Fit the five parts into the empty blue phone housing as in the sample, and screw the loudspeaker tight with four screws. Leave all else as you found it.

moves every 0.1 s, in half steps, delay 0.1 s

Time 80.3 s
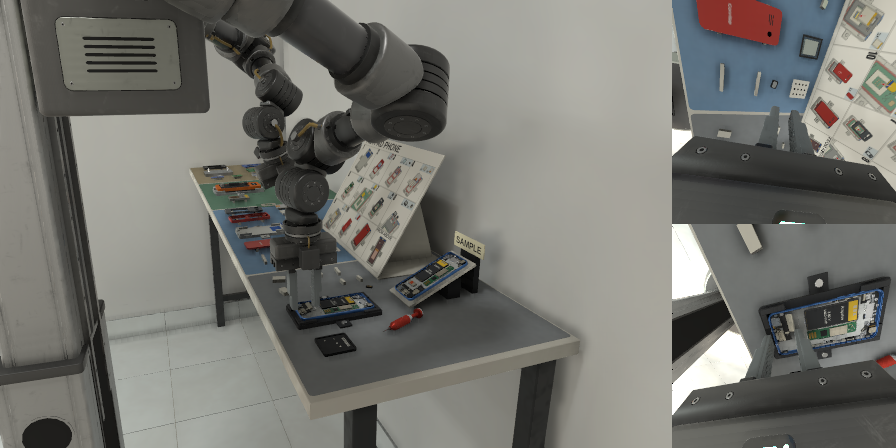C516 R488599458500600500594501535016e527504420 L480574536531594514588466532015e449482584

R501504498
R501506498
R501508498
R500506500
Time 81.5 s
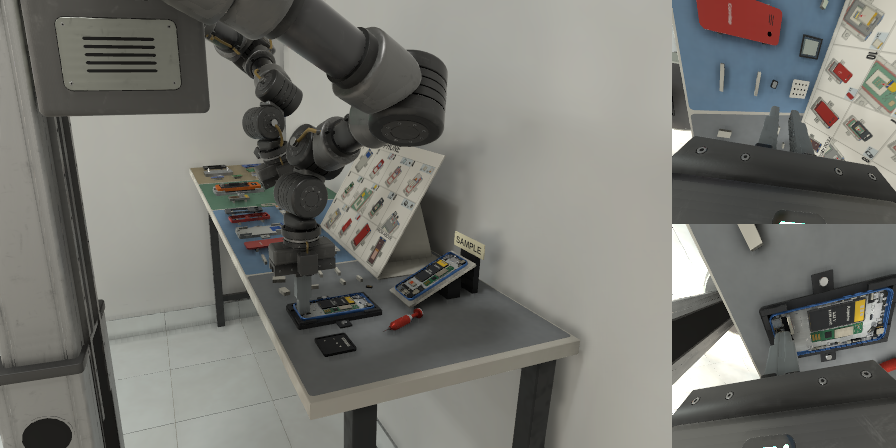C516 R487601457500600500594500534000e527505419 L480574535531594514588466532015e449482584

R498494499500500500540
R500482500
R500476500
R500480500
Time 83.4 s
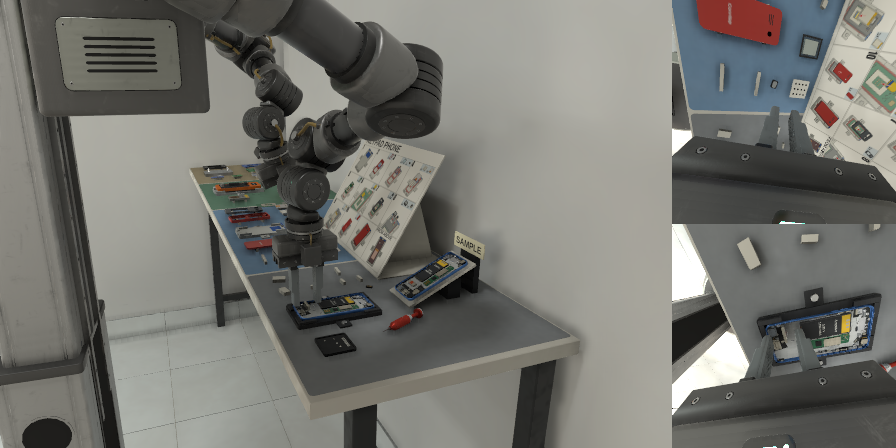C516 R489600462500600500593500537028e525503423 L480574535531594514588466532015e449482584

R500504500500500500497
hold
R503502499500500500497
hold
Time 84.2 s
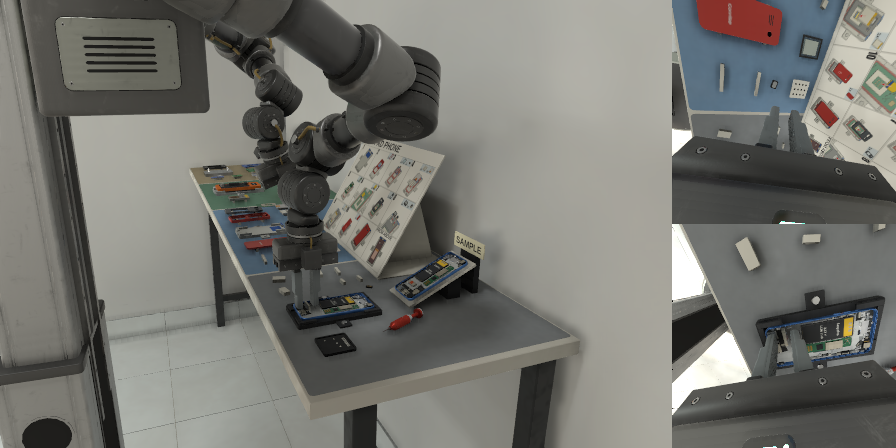C516 R489600462500600500593500538017e525503423 L480574536531594514588466532015e449482584

R500500500500500500497
hold
R500500500500500500497
hold
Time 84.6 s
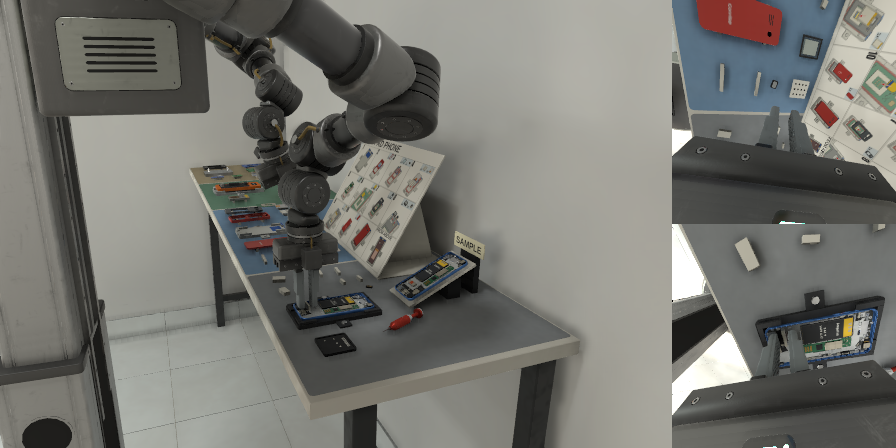C516 R489601462500600500593500538011e525503423 L480574536531594514588466532015e449482584

R500500500500500500497
hold
R498500499500500500497
hold
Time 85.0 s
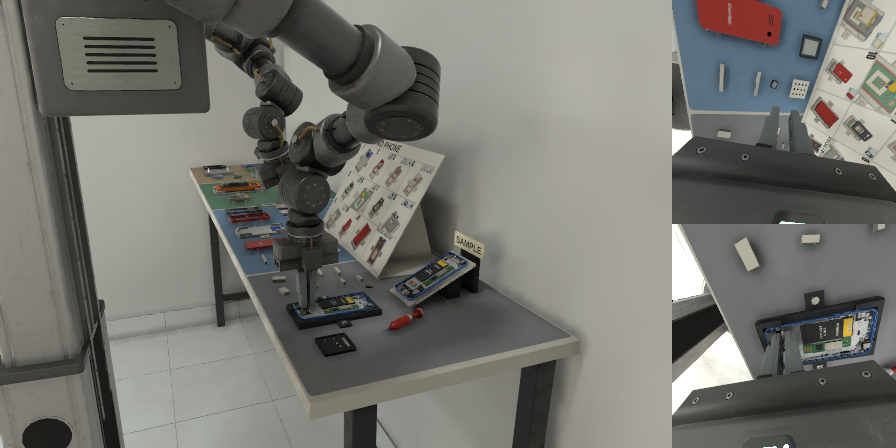C516 R489601462500600500593500538003e525503423 L480574536531594514588466532015e449482584

hold
hold
hold
R500488500500500500507
R502478497
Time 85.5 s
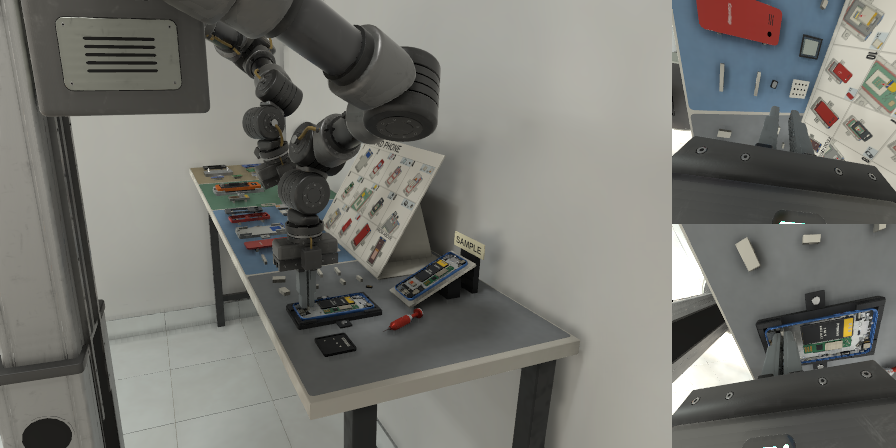C516 R489600462500600500593500538003e525503423 L480574536531594514588466532015e449482584

R506474483
R514478462
R524486442
R531496427
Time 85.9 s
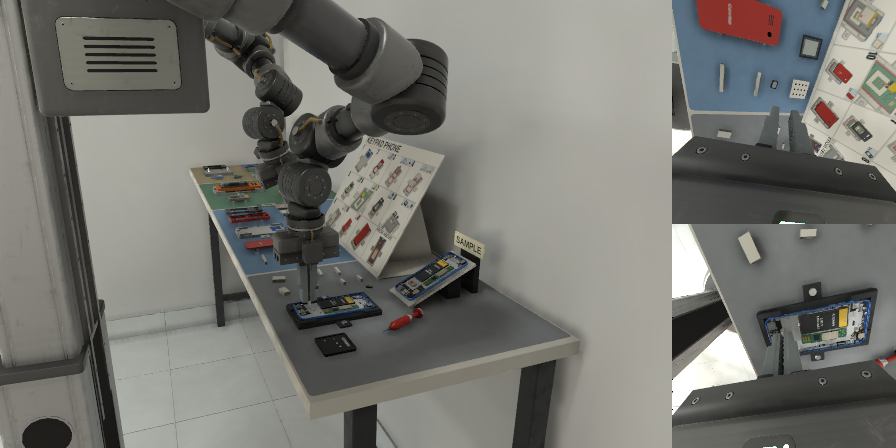C516 R490596458500600500593500538003e530500418 L480574536531594514588466532015e449482584

R529506422
R526512431
R515524456
R507534481
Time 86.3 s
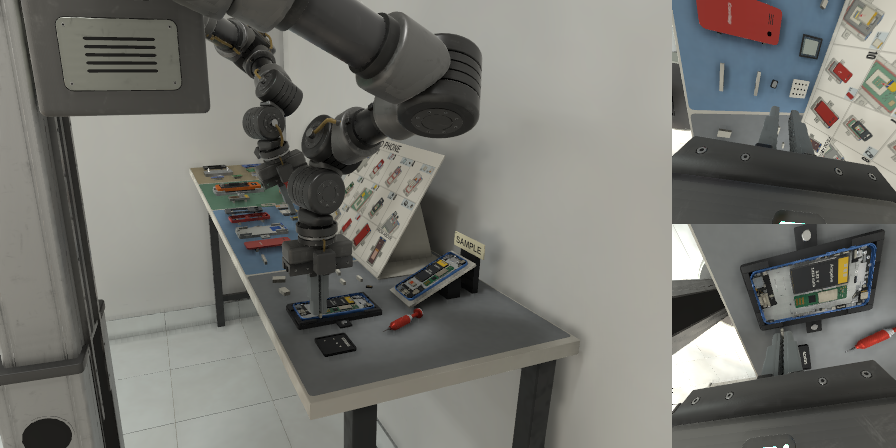C516 R496597444500600500593500538003e536501406 L480573535531594514588466532015e449482584

R499532497
R500522500
R499510502
R500504500502500501514
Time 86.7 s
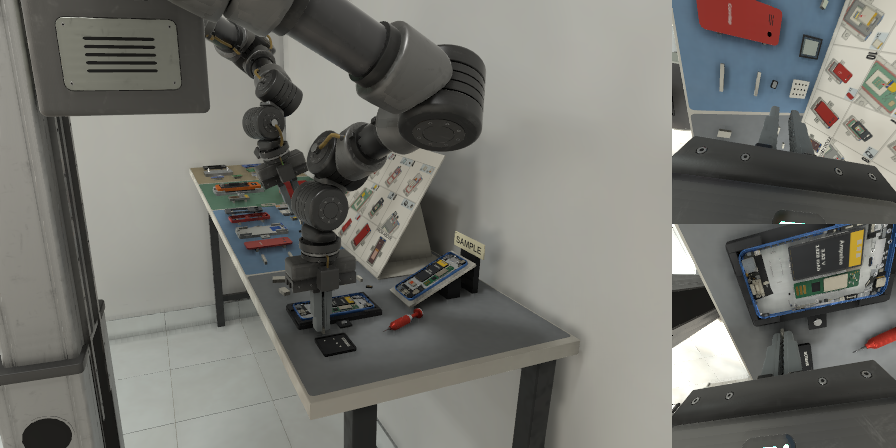C516 R496603443500600499593500538003e535505405 L480574536531594514588466532015e449482584

hold
hold
hold
hold
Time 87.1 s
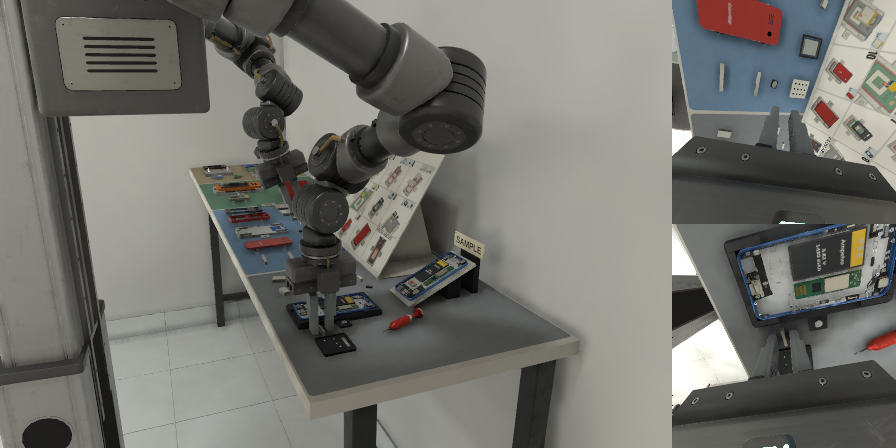C516 R496603443500600500593500538017e535505405 L480573535531594514588466532015e449482584

R498498499
R495498497
R493498496
R492500498
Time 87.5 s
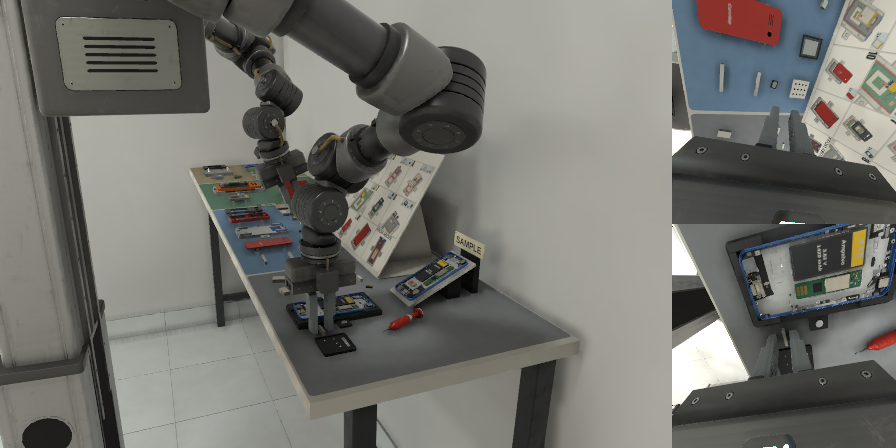C516 R496603443500600500593500538017e535505405 L480574535531594514588466532015e449482584

R492500498
R492500498
R493500496
R493500496
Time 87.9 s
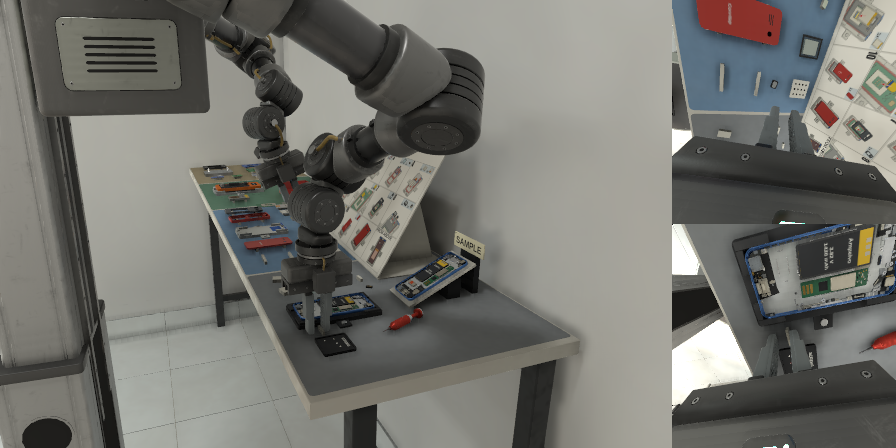C516 R494603442500600500593500538017e535505405 L480574536531594514588466532015e449482584

R495498497
R497496498
R500490500
R503482502
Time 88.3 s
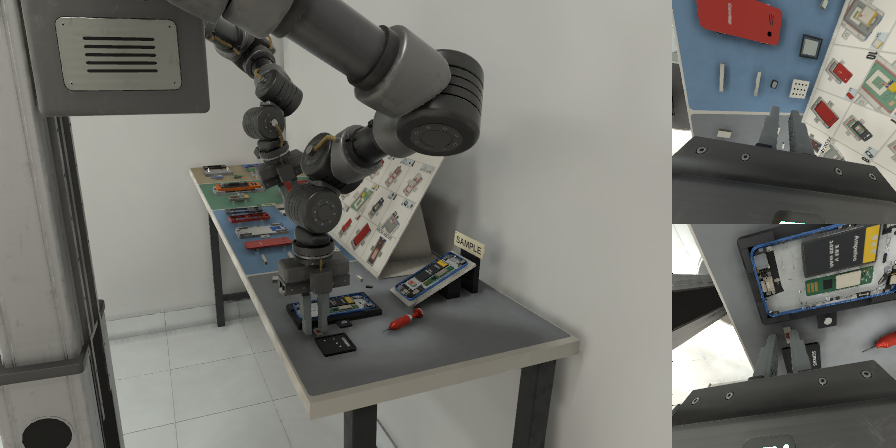C516 R493602442500600500593500538017e535505405 L480574535531594514588466532015e449482584

R507478504
R508480502
R506488501
hold
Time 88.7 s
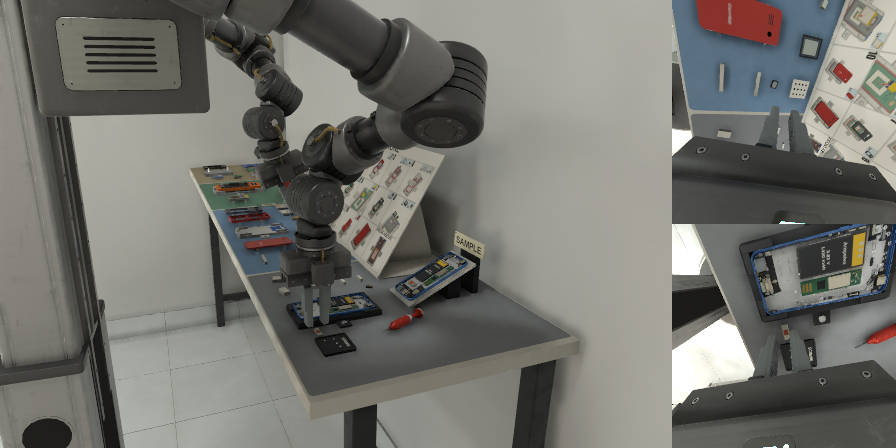C516 R494598442500600500593500538017e536502406 L480574536531594514588466532015e449482584

hold
R500500500
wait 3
R500510500
R500522500
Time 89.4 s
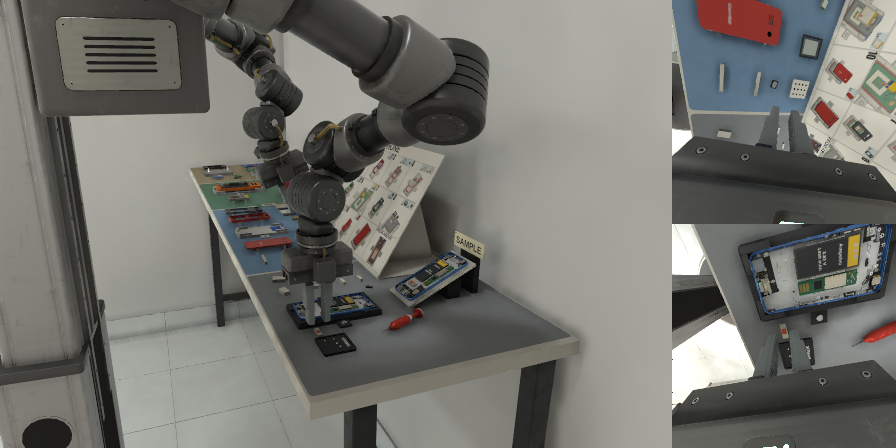C516 R495599442500600500593500538017e536502406 L480574535531594514588466532015e449482584

R500530500
R500528500
R500518500
hold
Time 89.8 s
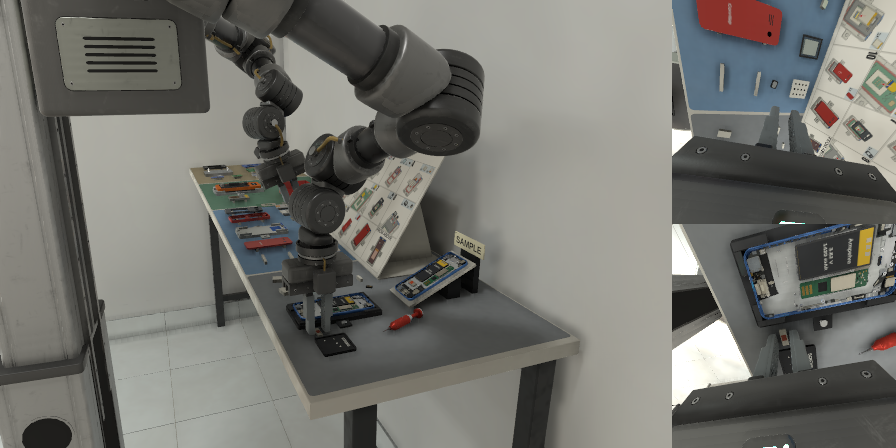C516 R495604443499600500593501538017e534506405 L480574535531594514588466532015e449482584

hold
hold
R500500500500500500497
hold
R500500500500500500497
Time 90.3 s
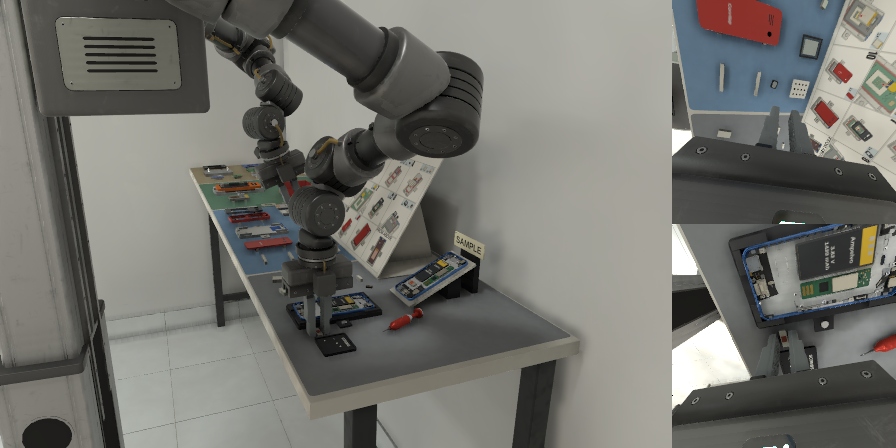C516 R495604442500600500593500538014e534506405 L480574535531594514588466532015e449482584

hold
R500500500500500500497
hold
hold
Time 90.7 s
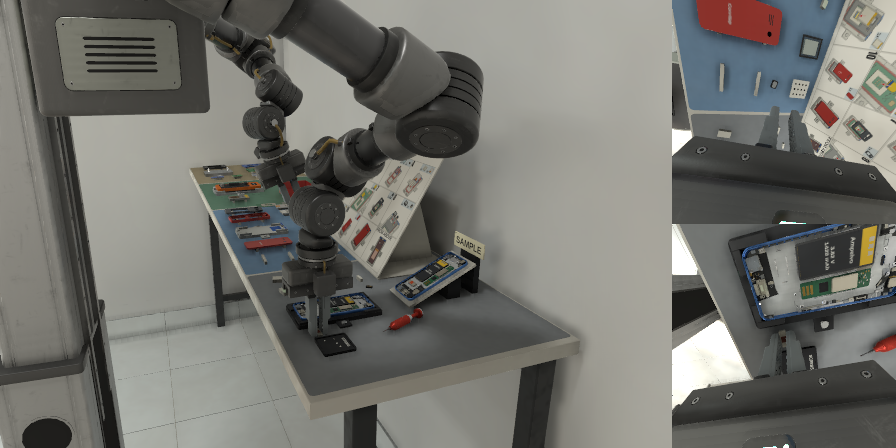C516 R495604443500600500593500538009e534506405 L480574535531594514588466532015e449482584

hold
R500500500501500498497
hold
hold
R500484500
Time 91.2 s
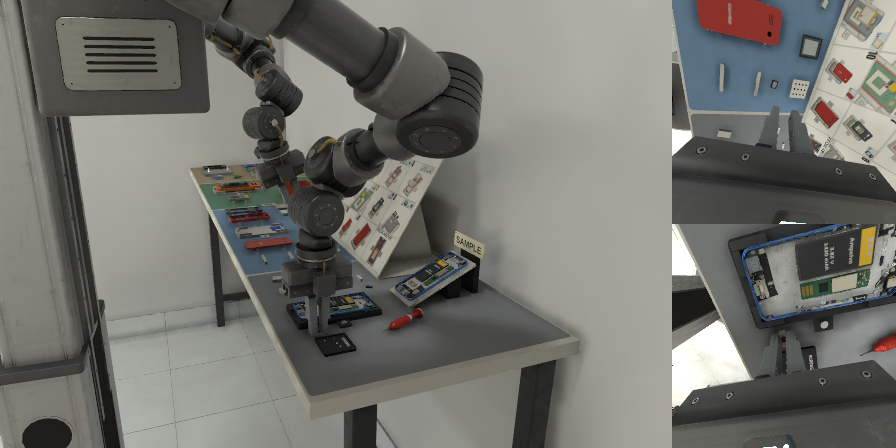C516 R495604443500600500593500538008e534506405 L480574535531594514588466532015e449482584

R499466506
R495450532
R487448560500502500500
R483466588500504500500
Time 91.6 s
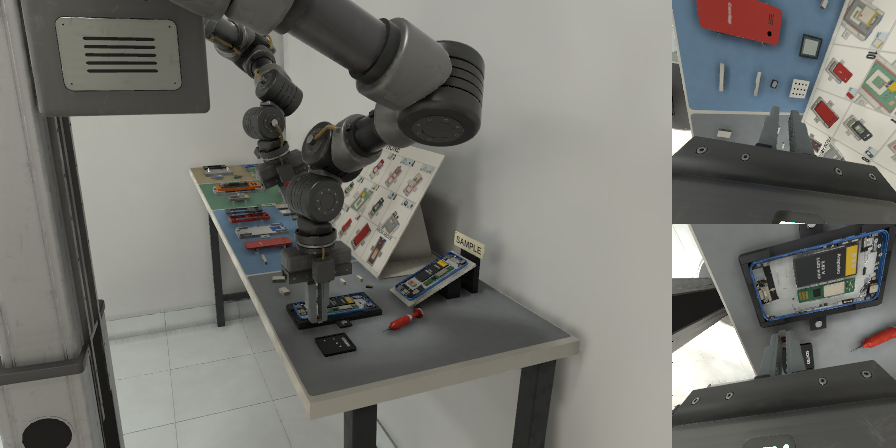C516 R494596448500600501593500537008e534501410 L480573535531594515588466532015e449482584

R481494596500506500500
R486518573
R493528538
R498522511
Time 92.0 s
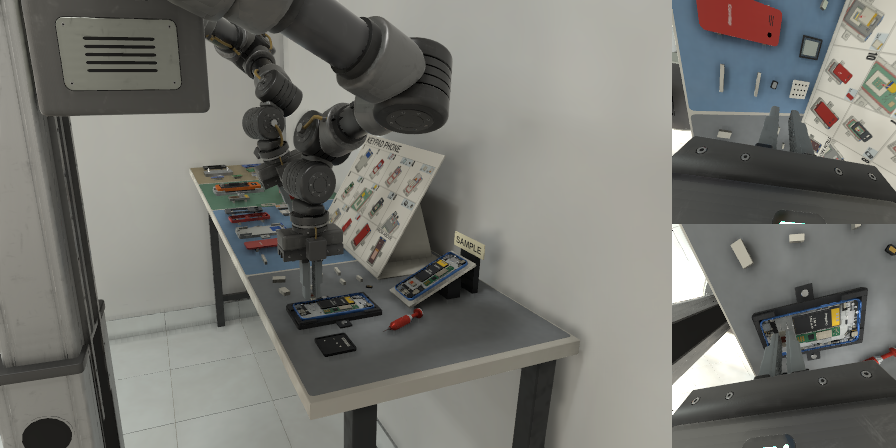C516 R491597463500600500594500535008e527502421 L480574536531594514588466532015e449482584

hold
hold
hold
hold
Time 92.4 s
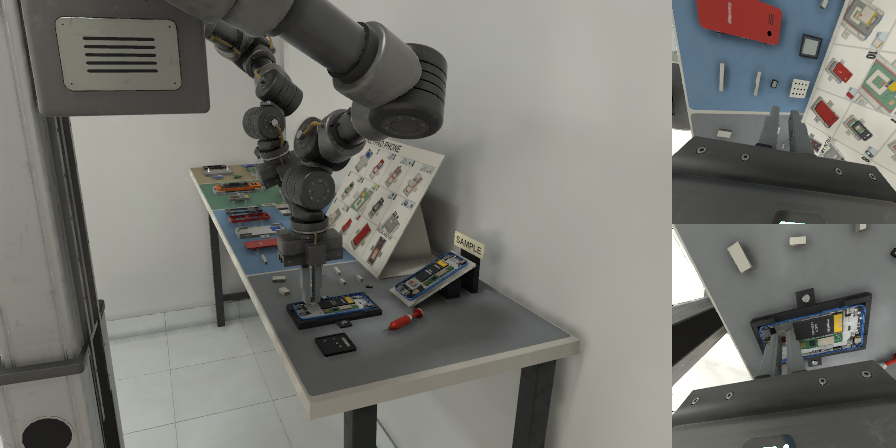C516 R491598463500600501594500535008e527503421 L480573535531594514588466532015e449482584

hold
R501500498
hold
hold
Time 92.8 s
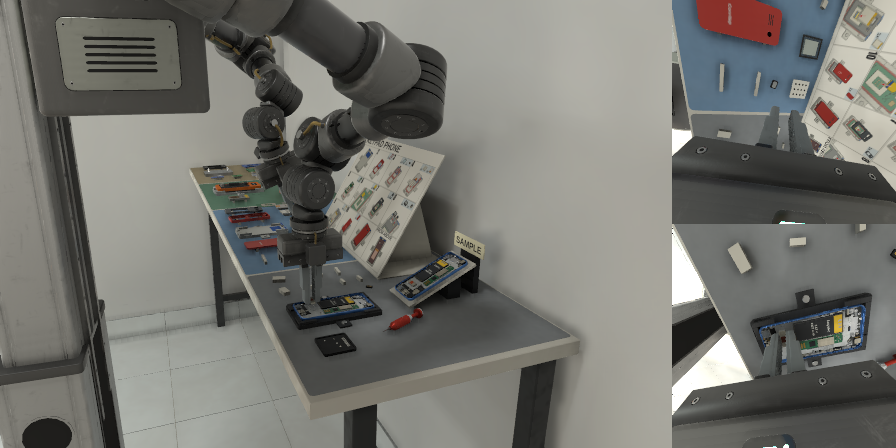C516 R491598463500600501594500535008e527503421 L480574535531594514588466532015e449482584

hold
hold
R500506500
R501514498498498499500
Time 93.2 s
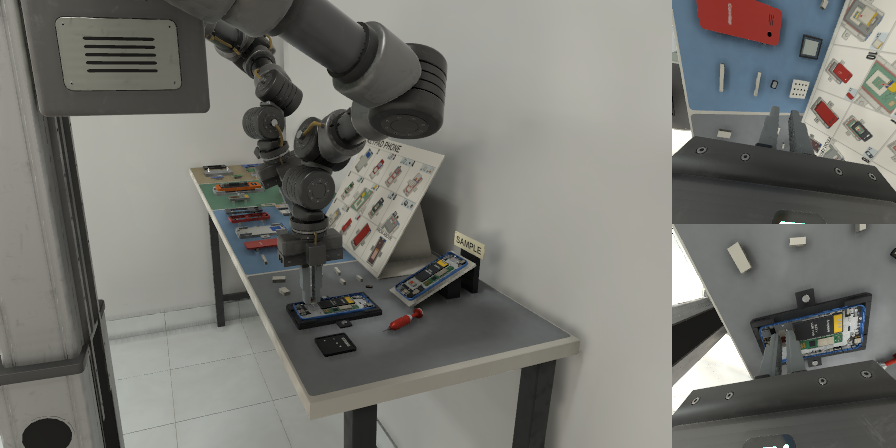C516 R491599463500600501594500535008e527503421 L480574536531594514588466532015e449482584

R499514497
R499508497
R500504500
R500504500
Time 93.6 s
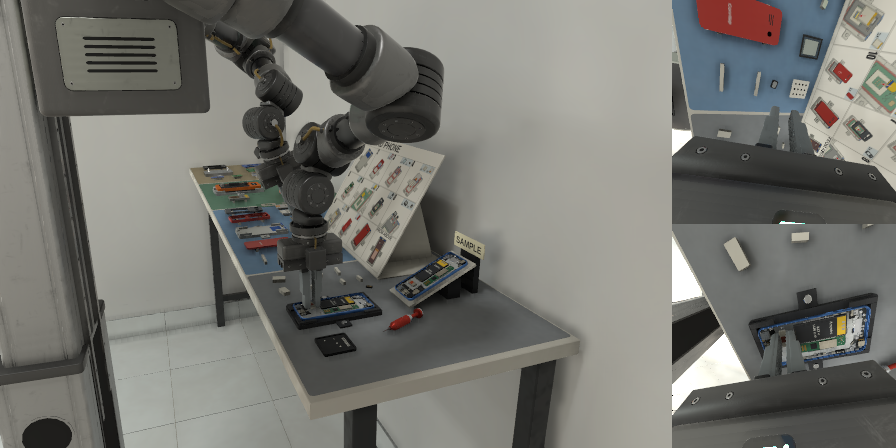C516 R491601462501600500593499536008e526504421 L480574536531594514588466532015e449482584

R500504500
R500504500
hold
R500504500
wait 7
R501502498
R500498500
hold
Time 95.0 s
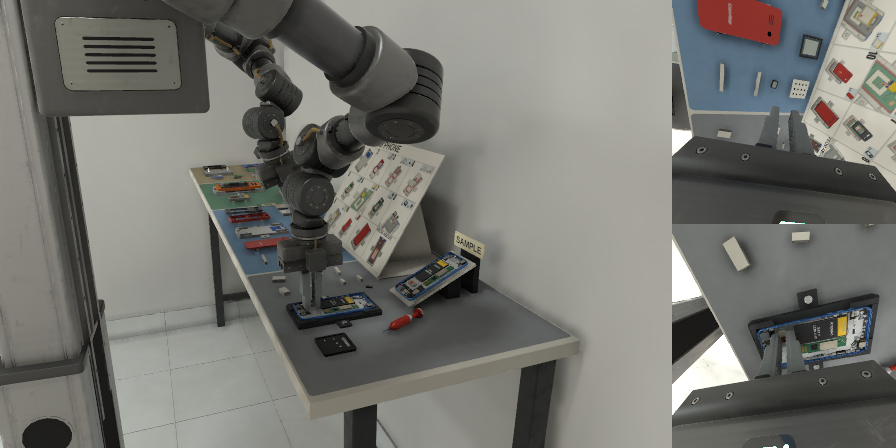C516 R491601462501600500593499536008e526504421 L480574536531594514588466532015e449482584

R501498503
hold
hold
R500502500
hold
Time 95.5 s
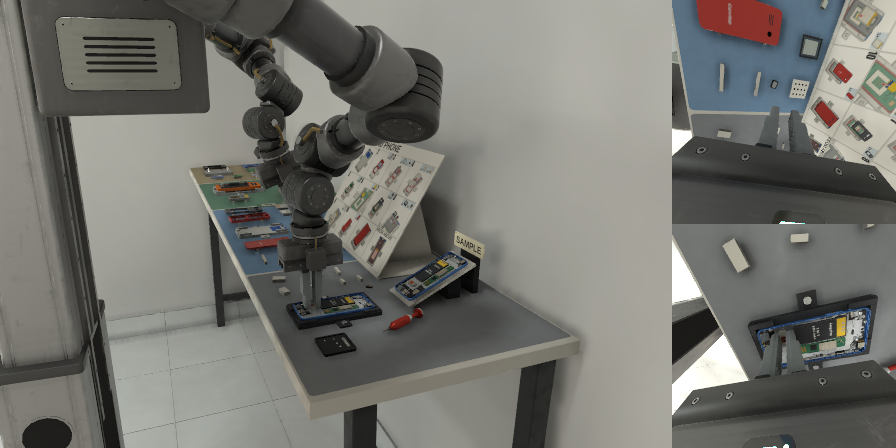C516 R491601463501600500593499536008e526504422 L480573535531594514588466532015e449482584

hold
R498502499
hold
R500502500
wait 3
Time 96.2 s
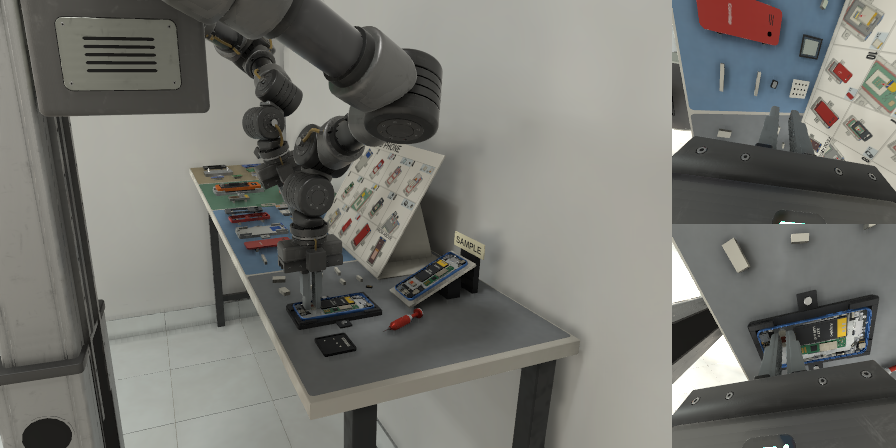C516 R491601463501600500593499536008e525504422 L480574535531594514588466532015e449482584

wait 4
R498502499500502500504
R498500499
hold
hold
R500492500
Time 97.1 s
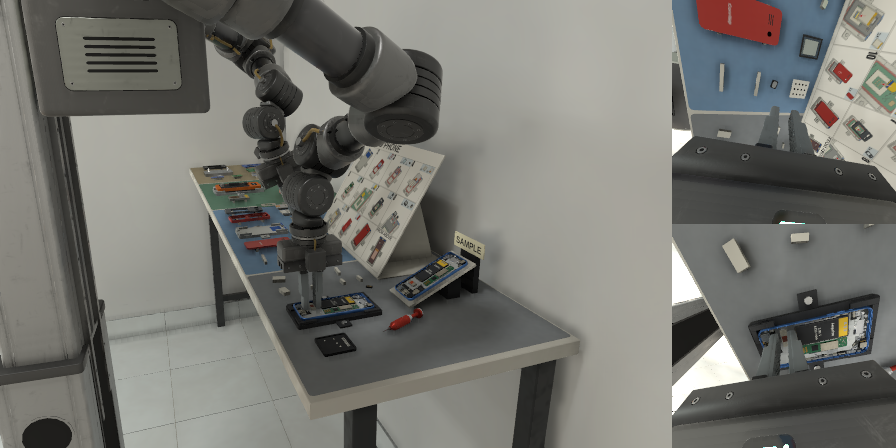C516 R491601463501600500594499535012e525504422 L480574536531594514588466532015e449482584

R500484500500500500508
R500478500
R503480499
R504486500
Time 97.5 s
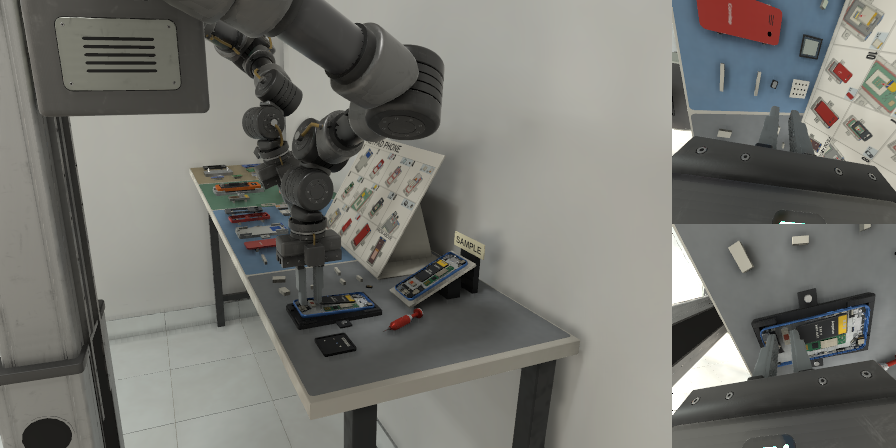C516 R491598463501600500594499535018e526502422 L480573535531594514588466532015e449482584

hold
hold
hold
hold
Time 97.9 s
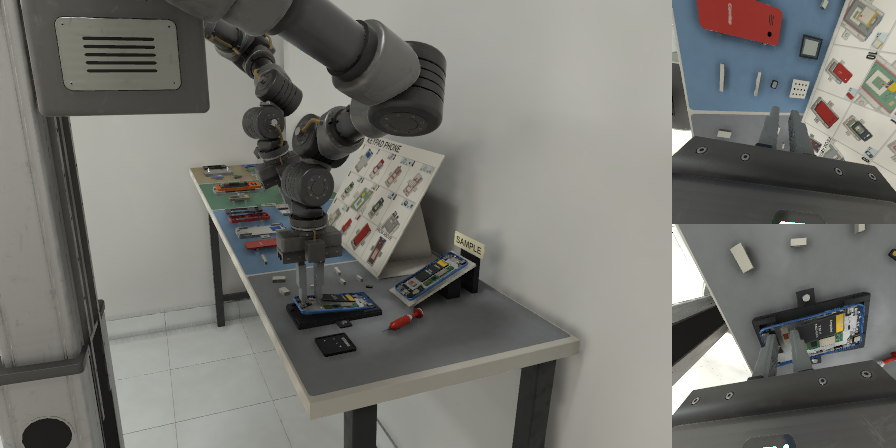C516 R491597463501600500594500535018e527502422 L480573535531594514588466532015e449482584

hold
hold
R502504501
R502506501
R503508499
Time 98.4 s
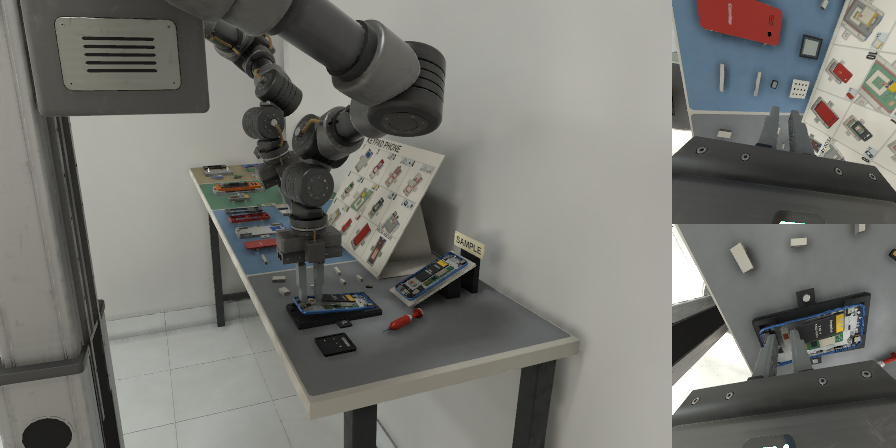C516 R491598463501600500594500535018e527502422 L480573535531594514588466532015e449482584

R503508499
R503510499
R503510499
R503508499
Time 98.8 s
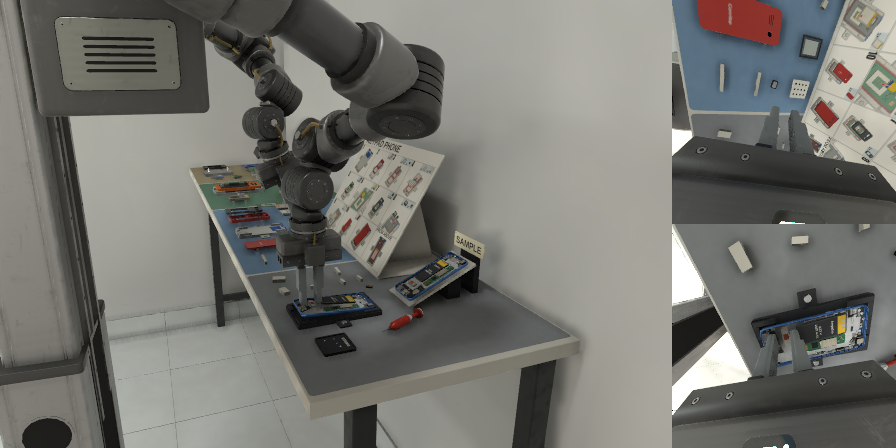C516 R490599463500600500594500535018e526503422 L480573535531594514588466532015e449482584

R504506500
R504506500
R504506500
hold
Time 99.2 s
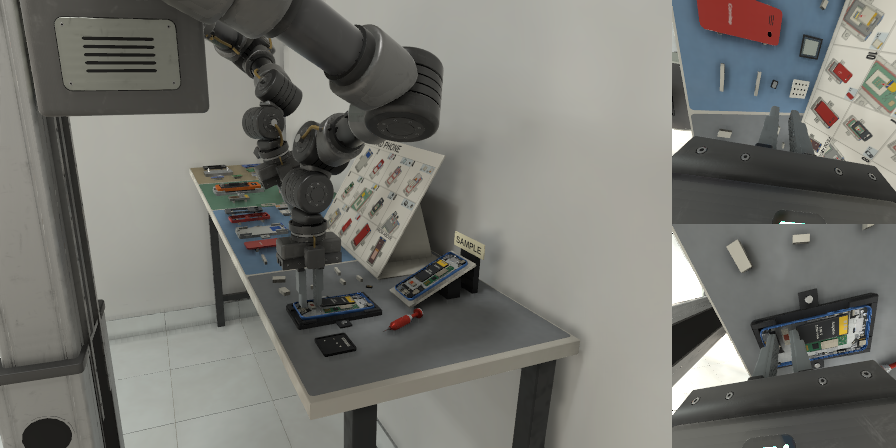C516 R490600463500600500594500535017e526504422 L480573535531594514588466532015e449482584

R504504500
hold
hold
hold
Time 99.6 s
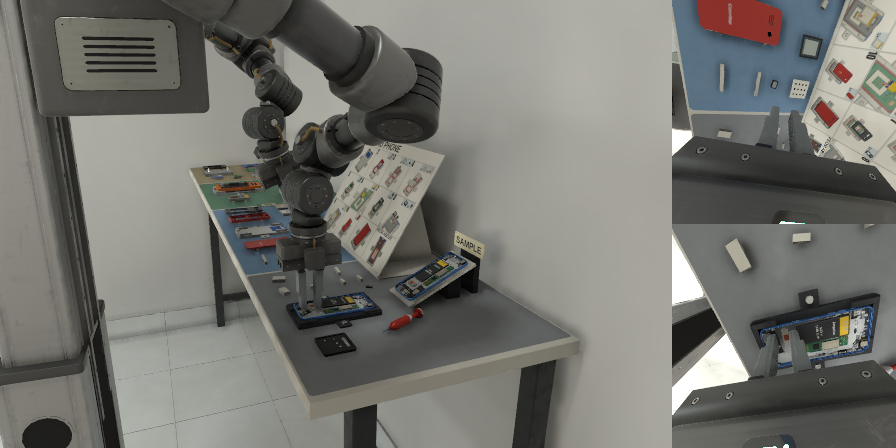C516 R490601463500600500594500535018e526504421 L480573535531594514588466532015e449482584

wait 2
R503500499500498500497
R503498499
hold
R500500500501500498497
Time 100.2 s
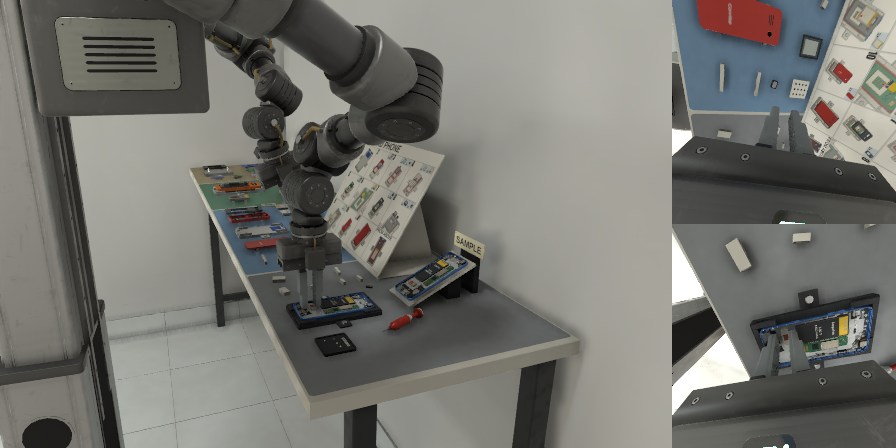C516 R491601463500600500594500535015e526504421 L480574536531594514588466532015e449482584

hold
R498498499500500500497
R500494500
R500490500
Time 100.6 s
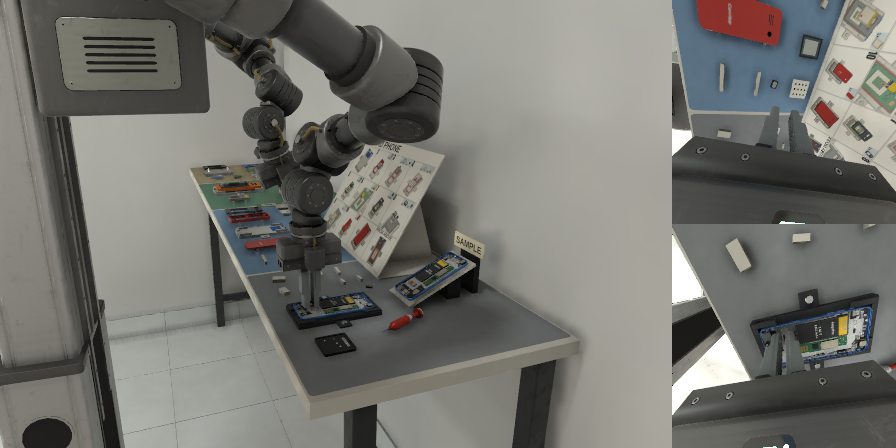C516 R491600463500600500594500535007e526504421 L480574535531594514588466532015e449482584

R500484500
R499480497
R495486490
R491494480500500500533
